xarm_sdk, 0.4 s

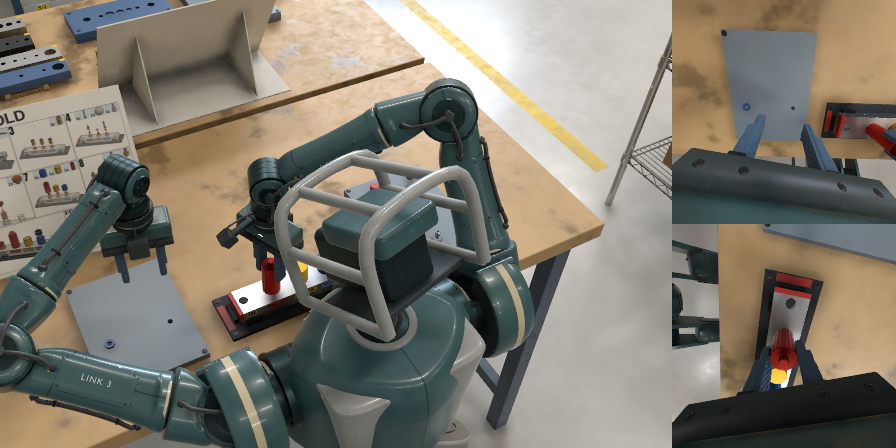R 324 35 96, 0 1 -100, 91 41 0, 32. L 378 242 145, 1 0 -100, -19 -98 0, 50. Base. Camera -505 400 1138, 60 -36 -72, -48 -87 3
right.set_servo_cartesian([323.9, 35.0, 95.9, 179.8, -0.3, 114.1])
right.set_gripper_position(247)
left.set_servo_cartesian([377.5, 242.2, 145.2, 179.9, -0.4, -11.2])
left.set_gripper_position(390)
base.move(0.0, 0.0, 0.0)

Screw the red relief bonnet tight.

right.set_servo_cartesian([324.5, 34.3, 95.9, 180.0, 0.3, 113.3])
right.set_gripper_position(324)
left.set_servo_cartesian([377.8, 241.7, 145.3, 180.0, -0.4, -11.2])
base.move(-0.1, -0.1, 0.0)
